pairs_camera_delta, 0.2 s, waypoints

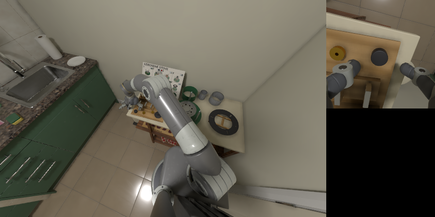R -263 -3 1002, -4 53 84, -99 -15 4, 64, tips 0 -45 176, 30 125 157, 0 42 178, -30 125 157. Base. Camera 1710, 0 -54 -84

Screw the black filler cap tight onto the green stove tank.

position x=+0 y=+2 z=+3 rotation rx=+0.0 ry=-0.1 rz=-0.1 grip=-2 thumb thumb_x=+0 thumb_y=+3 thumb_z=+0 index index_x=+0 index_y=+0 index_z=-1 middle middle_x=+0 middle_y=-2 middle_z=+0 ring ring_x=+0 ring_y=+0 ring_z=-1 | base forward=+0 left=+0 turn_left=+0.0
